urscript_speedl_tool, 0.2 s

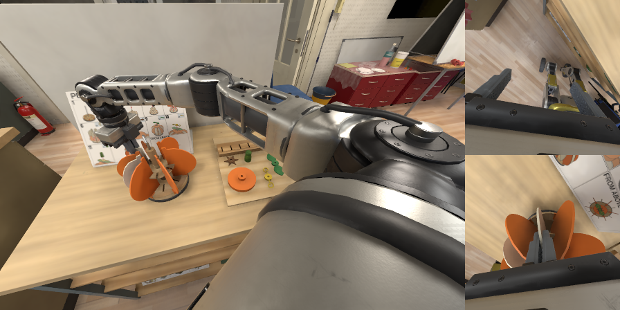R -325 365 374, 0 100 0, 28 0 96, 3. L -345 206 -105, 0 100 0, 67 0 74, 110. Base. Head -48 45. Camera 508, 0 71 71, 100 0 0

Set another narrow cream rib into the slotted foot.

speedl(in_tool([0.000, -0.003, 0.001, -0.02, -0.03, 0.00]), a=5) # right
rq_move(222) # right
speedl(in_tool([0.000, 0.000, 0.000, 0.00, 0.00, 0.00]), a=5) # left
rq_move(0) # left
set_base([0.000, 0.000, 0.00])
set_head([0.00, 0.00])
